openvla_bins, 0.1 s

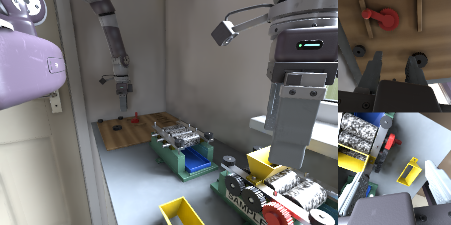R 146 31 222, 0 96 29, -44 26 -86, 94. L -220 -23 824, 0 96 27, 17 27 -95, 39. Base. Camera 304, 0 -96 -28

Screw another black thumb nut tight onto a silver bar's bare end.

128 128 128 128 128 128 255 121 126 139 128 114 124 107 128 128 128
